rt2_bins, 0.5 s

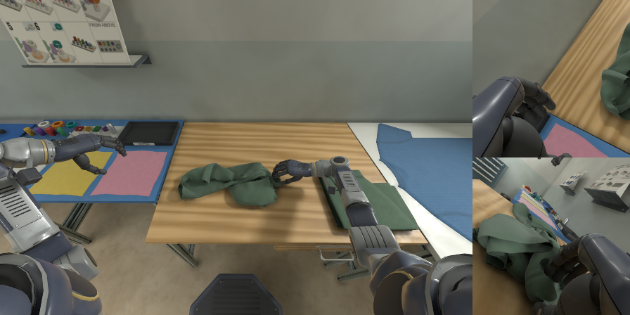R 526 -189 151, 7 56 -82, 10 82 57, 34, tips 15 21 125, 21 70 126, 4 69 126, -12 71 122, -28 72 109. L 445 387 372, 21 -15 -96, -78 57 -26, 60, tips 15 -9 124, 21 -84 125, 4 -84 125, -13 -84 122, -28 -87 109. Base. Head 0 49. Camera 112 1 776, 66 0 -75, 0 -100 0

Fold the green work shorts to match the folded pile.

0 128 128 126 120 129 128 220 128 134 127 128 120 127 128 120 127 128 122 128 128 122 128 128 128 128 128 128 128 98 128 128 128 128 128 128 128 128 128 128 128 128 128 128 128 128 128 128 128 128
